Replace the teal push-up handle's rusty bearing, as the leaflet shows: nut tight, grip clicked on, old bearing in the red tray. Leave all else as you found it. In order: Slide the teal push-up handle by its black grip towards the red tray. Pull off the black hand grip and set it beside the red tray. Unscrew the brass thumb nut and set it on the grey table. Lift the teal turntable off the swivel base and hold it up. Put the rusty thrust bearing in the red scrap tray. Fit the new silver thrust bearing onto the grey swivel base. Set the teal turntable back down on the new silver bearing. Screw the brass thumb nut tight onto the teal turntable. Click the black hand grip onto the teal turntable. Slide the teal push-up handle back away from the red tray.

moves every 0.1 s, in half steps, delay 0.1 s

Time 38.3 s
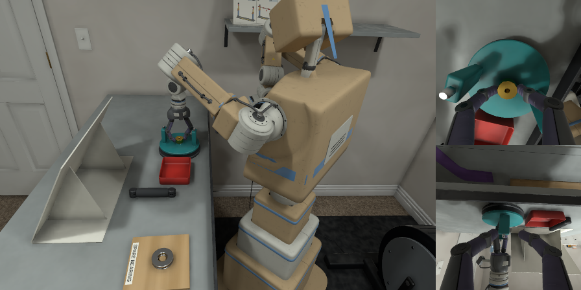C533 R504634489424564495506500400035t500474646i500526647e556552530 L464650492500600500592500539029t500522645i500476646e474560441

L502500500500384500500t500470485i500545475
L502500498500380500500t500469484i500547472
L502500498500378500500t500468483i500548471
L502500498500378500500e501506504
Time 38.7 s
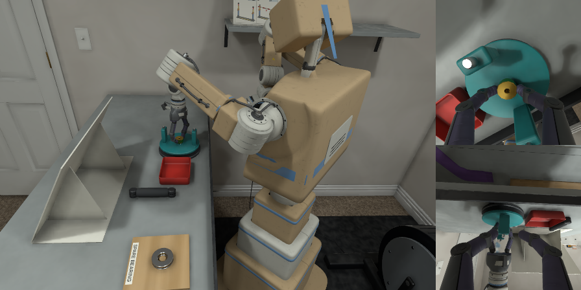C533 R504634489424564495506500400035t500474646i500526647e556552530 L464650492500600500541500591028t500521645i500476646e472564441

L502500498500378500500e504498503
L502500498500380502500e508490503
L503500496500378502500e506492503
L503500496500378500500e504492501
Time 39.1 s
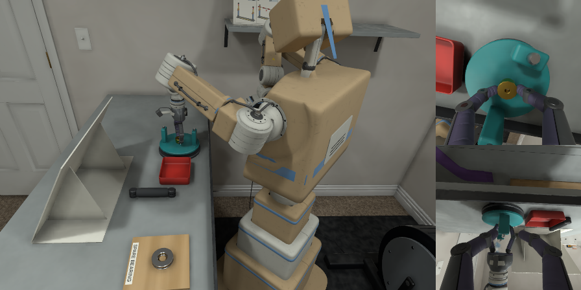C533 R504634489424564495506500400035t500474646i500526647e556552530 L464650492500600500457500590028t500521645i500476646e471565441

L503500496500378500500
L503500496500376500500e504496503
L503500496500376500500e504490501
L505500497500378500500e506486501
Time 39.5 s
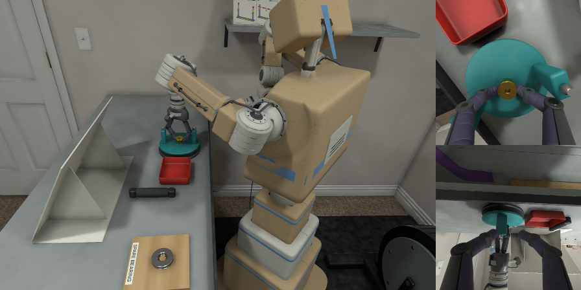C533 R504634489424564495506500400035t500474646i500526647e556551530 L463650492500600500401500514028t500521645i500476646e471565441

L505500497500378500500
L505500497500378500500e502496500
L505500497500378500500e502492498
L505500497500376500500e504490501
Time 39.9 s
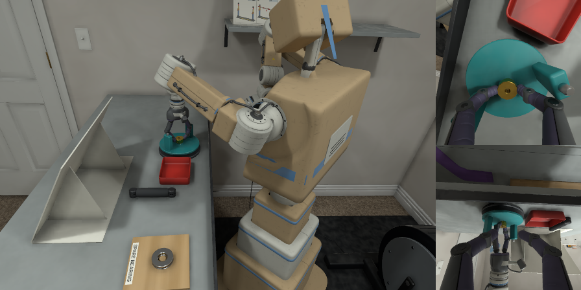C533 R504634489424564495506500400035t500474646i500526647e556552530 L463650492501600500425500434028t500521645i500476646e471565440

L506500499500374500500e502496500
L506500499500378500500e502496500
L506500499500376500500e504492501
L506500499500378500500e506492503
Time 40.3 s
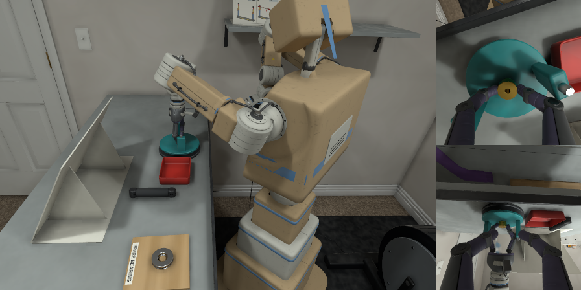C533 R504634489424564495506500400035t500474646i500526647e556552530 L464650491501600500503500400028t500521645i500476646e470565440

L506500499500378500500
L506500501500384500500e500508502
L504500501500424500500
L504500499500468502500
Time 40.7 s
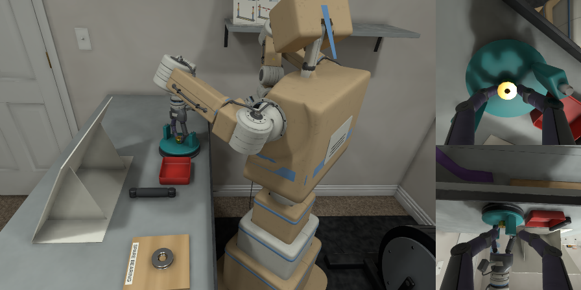C533 R504634489424564495506500400035t500474646i500526647e556552530 L464650491500600500570500428028t500521645i500476646e470567440

hold
L504500499500500500500
Lt500475489i500538481
Lt500491497i500514496
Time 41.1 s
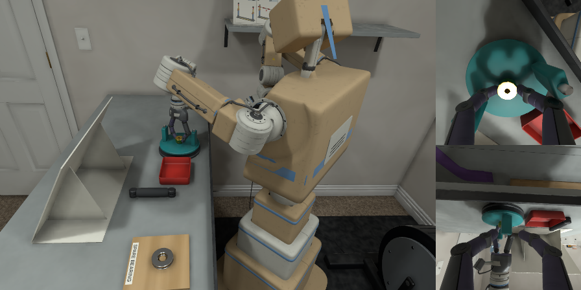C533 R504634489424564495506500400035t500474646i500526647e556552530 L464650492500600500579500439028t500521645i500476646e470567440

L504498499500508500500t500501500i500499500
L502500498500548500500t500503500i500497500
L502502498500594500500t500505500i500496500
L500502498500616500500t500516500i500487500e515470505
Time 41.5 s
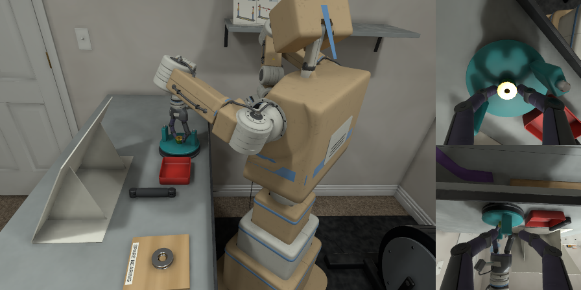C533 R504634489424564495506500400035t500474646i500526647e556552530 L464650492500600500564500423034t500524645i500473646e470566440

L500502498500624500500t500505500i500497500
L498502498500622500500t500501500i500501500
L500502498500622500500t500496501
L500500498500622500500
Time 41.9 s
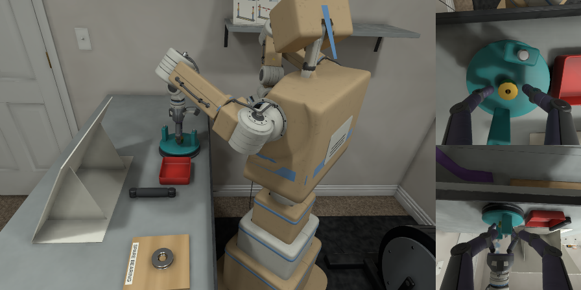C533 R504634489424564495506500400035t500474646i500526647e556552530 L464650492501600500493500400047t500531645i500468646e472562440

L500500498500624500500e510488504
L500500500502622500500e504496503
L502502500502622500500e504498503
L502502500500622500500t500501500e506496503
